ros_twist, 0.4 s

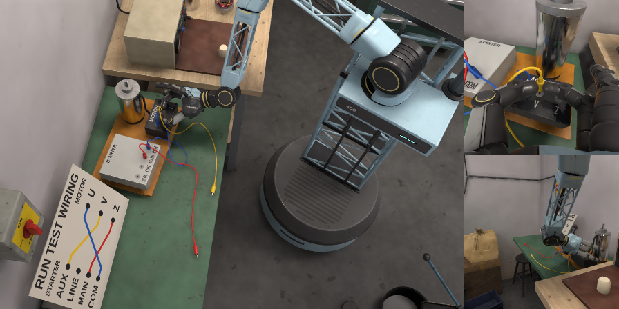R 414 -671 112, 47 -76 -45, -85 -53 1, 6, tips 0 -17 159, 30 94 177, 0 12 161, -30 94 177. Base. Camera 1131 -17 1690, -40 -19 -90, -53 84 6

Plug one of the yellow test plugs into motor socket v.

twist: {linear: {x: 0.000, y: 0.000, z: -0.015}, angular: {x: 0.00, y: 0.01, z: 0.01}}
gripper: {position: 0.000}
thumb: {thumb_x: 0.000, thumb_y: 0.000, thumb_z: 0.000}
index: {index_x: 0.000, index_y: 0.000, index_z: 0.000}
middle: {middle_x: 0.000, middle_y: 0.000, middle_z: 0.000}
ring: {ring_x: 0.000, ring_y: 0.000, ring_z: 0.000}
cmd_vel: {linear: {x: 0.000, y: 0.000}, angular: {z: 0.000}}
